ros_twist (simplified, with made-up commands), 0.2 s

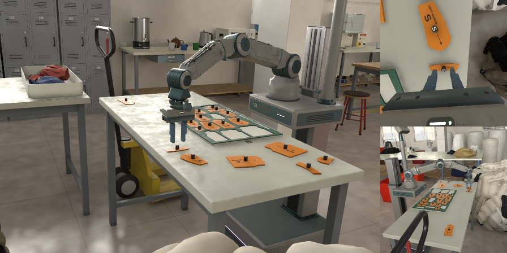R 724 228 868, -1 -1 -100, 100 2 -1, 32. Base. Camera 1276 1430 1329, -43 -85 -30, -90 44 4

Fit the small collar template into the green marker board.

twist: {linear: {x: 0.002, y: 0.000, z: -0.001}, angular: {x: 0.00, y: 0.00, z: 0.00}}
gripper: {position: 0.032}
cmd_vel: {linear: {x: 0.000, y: 0.000}, angular: {z: 0.00}}
